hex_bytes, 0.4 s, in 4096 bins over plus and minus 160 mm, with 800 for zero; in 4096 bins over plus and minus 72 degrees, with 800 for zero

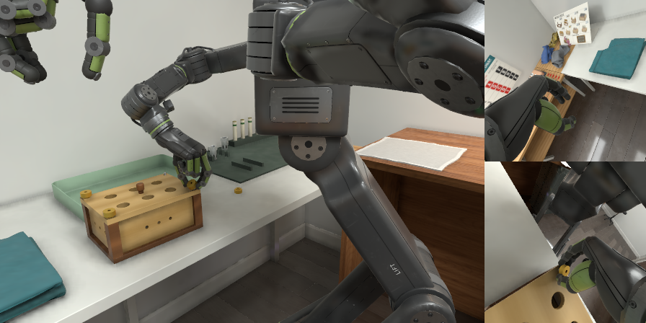R -129 309 795, 1 100 0, 97 -1 -26, 17, tips 15 30 124, 23 60 125, 6 65 125, -10 40 65, -21 39 59. L -163 12 329, 0 100 0, 99 0 13, 34, tips 15 -23 124, 23 -71 126, 6 -71 125, -10 -40 66, -22 -39 60. Base. Camera 1192, -1 31 95, 100 3 0

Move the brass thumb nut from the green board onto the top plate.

8098058028077F5C28FB47FB8157FE7F77EE7FC8027DA7FA8018017E38027F67ED8027FB801800800800A68800800800800800800800800800800800800800800800800800800
